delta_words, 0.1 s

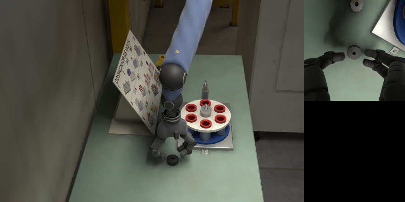R 41 1153 1191, 1 100 -1, 95 -1 31, 48, tips 0 -36 159, 15 35 160, -15 34 160. Base. Camera 2009, -2 60 80, 100 3 0

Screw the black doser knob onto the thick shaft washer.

R left 1 down 6 near 1 open 2t500498503i500502503m500502503 B500500500
